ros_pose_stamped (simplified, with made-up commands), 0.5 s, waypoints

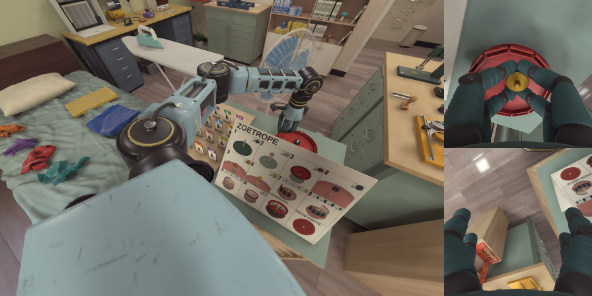R 418 -215 355, 0 0 -100, 0 100 0, 112, tips 19 -66 131, 19 66 131, -19 66 131, -19 -66 131. L 560 306 142, -1 0 -100, 60 80 -1, 0, tips 19 6 130, 19 -8 130, -19 -8 129, -19 5 130. Base. Head 59 54. Camera 92 63 623, 30 50 -81, 85 -52 0
right_pose: {position: {x: 0.4180, y: -0.2153, z: 0.3554}, orientation: {x: 0.000, y: -1.000, z: 0.002, w: 0.001}}
right_gripper: {position: 0.1117}
right_thumb: {thumb_x: 0.0186, thumb_y: -0.0659, thumb_z: 0.1312}
right_index: {index_x: 0.0186, index_y: 0.0657, index_z: 0.1312}
right_middle: {middle_x: -0.0186, middle_y: 0.0657, middle_z: 0.1312}
right_ring: {ring_x: -0.0186, ring_y: -0.0657, ring_z: 0.1312}
left_pose: {position: {x: 0.5598, y: 0.3056, z: 0.1417}, orientation: {x: -0.315, y: -0.949, z: 0.001, w: 0.005}}
left_gripper: {position: 0.0000}
left_thumb: {thumb_x: 0.0192, thumb_y: 0.0059, thumb_z: 0.1298}
left_index: {index_x: 0.0186, index_y: -0.0082, index_z: 0.1299}
left_middle: {middle_x: -0.0186, middle_y: -0.0077, middle_z: 0.1294}
left_ring: {ring_x: -0.0186, ring_y: 0.0053, ring_z: 0.1296}
base: {forward: 0.0000, left: 0.0000, turn_left: 0.000}
head: {pan: 1.023, tilt: 0.942}

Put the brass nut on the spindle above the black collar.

right_pose: {position: {x: 0.4181, y: -0.2160, z: 0.3552}, orientation: {x: 0.000, y: -1.000, z: 0.001, w: 0.000}}
left_pose: {position: {x: 0.6095, y: 0.2411, z: 0.1271}, orientation: {x: -0.170, y: -0.985, z: 0.002, w: 0.001}}
left_thumb: {thumb_x: 0.0182, thumb_y: 0.0063, thumb_z: 0.1299}
left_index: {index_x: 0.0186, index_y: -0.0068, index_z: 0.1295}
left_middle: {middle_x: -0.0186, middle_y: -0.0086, middle_z: 0.1292}
left_ring: {ring_x: -0.0186, ring_y: 0.0051, ring_z: 0.1298}
base: {forward: 0.0002, left: -0.0001, turn_left: 0.000}
head: {pan: 1.021, tilt: 0.941}
